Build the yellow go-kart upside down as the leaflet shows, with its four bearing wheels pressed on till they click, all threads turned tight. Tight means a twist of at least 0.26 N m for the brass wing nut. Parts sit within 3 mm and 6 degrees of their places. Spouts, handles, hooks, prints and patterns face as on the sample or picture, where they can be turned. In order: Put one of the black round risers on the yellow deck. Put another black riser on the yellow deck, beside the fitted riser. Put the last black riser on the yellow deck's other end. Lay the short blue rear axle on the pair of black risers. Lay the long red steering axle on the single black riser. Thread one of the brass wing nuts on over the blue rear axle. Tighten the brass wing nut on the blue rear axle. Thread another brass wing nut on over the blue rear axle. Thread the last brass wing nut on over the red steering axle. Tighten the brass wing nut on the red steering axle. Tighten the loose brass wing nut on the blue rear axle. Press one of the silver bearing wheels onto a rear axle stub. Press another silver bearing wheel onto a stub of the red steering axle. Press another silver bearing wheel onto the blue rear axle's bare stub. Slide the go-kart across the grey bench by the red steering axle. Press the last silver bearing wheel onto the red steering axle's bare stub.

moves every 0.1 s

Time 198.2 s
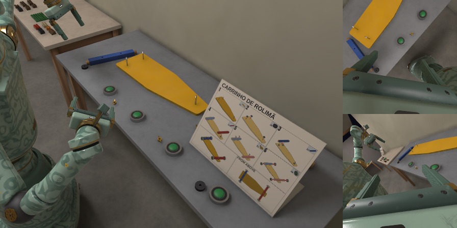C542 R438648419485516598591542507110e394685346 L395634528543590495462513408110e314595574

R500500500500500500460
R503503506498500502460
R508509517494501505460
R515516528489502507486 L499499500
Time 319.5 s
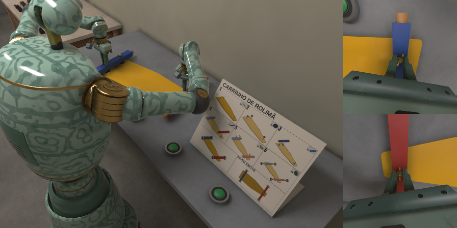C542 R522700504500600499409500541016e525654433 L411698568501600501431500573016e343624552

R499499500500498500500 L499499500500499500500
R499499500500489500500 L500499500500489500500
R499499499500477500500 L500499500500477500500
R500498499500462500500 L500499499500464500500
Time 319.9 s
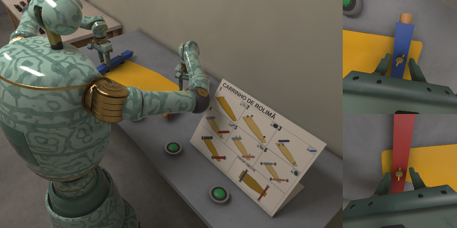C542 R521700504500600499403500525048e526653433 L411698568501600501421500561048e343624552

R500497500500451500500 L500497499500453500500
R500497500500447500500 L500497500500448500500e499501500
R500497499500447501500 L500497500500448500500
R500498499500446501500 L500498500500448500500
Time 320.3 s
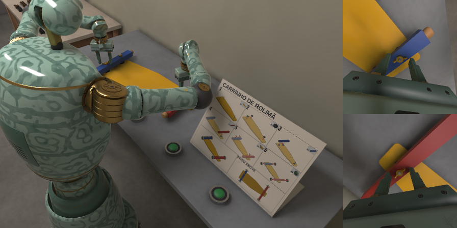C542 R521699504500600498412499452048e528648433 L411697568501600501400501492048e342625552

R500499500500446500500 L499499499500447499500
R499499500500446500500 L499500499500447499500
R499499499500446500500 L499500500500448500500
R500499499501447500500 L500499500500448500500
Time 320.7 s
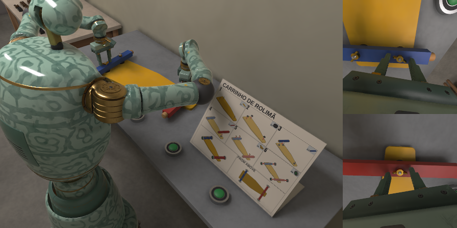C542 R521698504500600498475498403048e529642433 L411697568501600501435501424048e341628552

R500499500501447501500 L500499499500447500500
R500500500500446501500 L500500499500447500500
R500500500500446500500 L500500500500448499500
R500499499500446500500 L500499500500448499500e500503500
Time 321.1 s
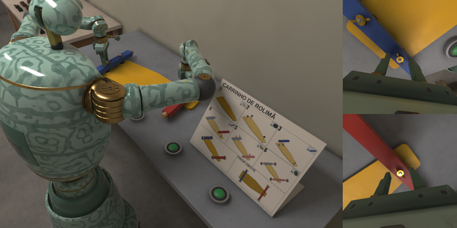C542 R521698504500600499552499415048e529638433 L411697568501600501508501400048e341631552

R499499499500446500500 L500499499500448500500
R500499500500447500500 L500500499500448500500
R500500500500447500500 L499500500500448500500
R500499500500446500500 L499500500500448500500
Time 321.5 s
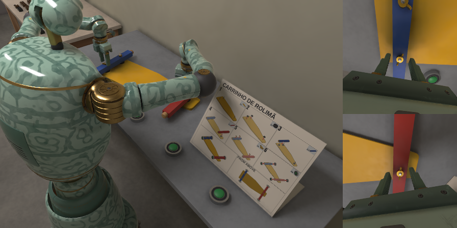C542 R522698504500600498597499478048e529634434 L411697568501600501576500435048e341633552

R499499499500446501500 L500499499500447500500
R499499499500446501500 L500499499500447499500
R500500500501446500500 L500500499500448500500
R500499500501446500500 L499500500500448500500
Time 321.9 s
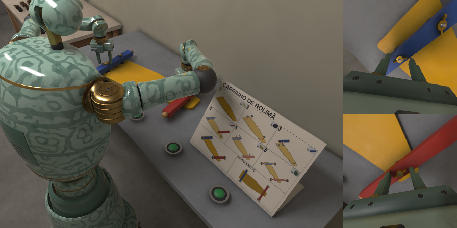C542 R521698504500600499583500555048e529631434 L411697568501600501600499508048e340636552

R500499499500446501500 L500499500500447500500
R500499499500447500500 L500499500500448500500e499505499
R499500500500447500500 L500500499499448500500
R499499500500446500500 L500500499500448499500
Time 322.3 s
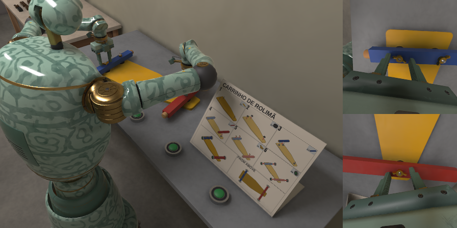C542 R521698504500600499518501598048e529628434 L411697568500600501565499576048e340639551

R500500500500446500500 L499500499500447500500
R500500499500446500500 L499500500500447500500
R500501499500446500500 L500501500500448500500
R500502500500446500500 L500502500500448500500e499506499
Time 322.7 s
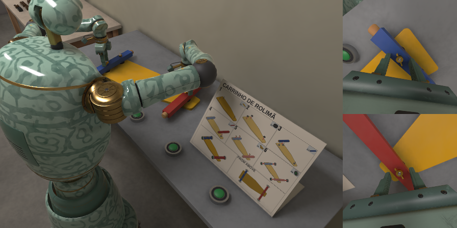C542 R521699504500600499441500581048e528625435 L411697568500600501492499600048e340643551

R500502500500450500500 L500502499500451500500
R500500499500469500500 L500501499500469500500
R499499499500489500500
R499499500500498500500
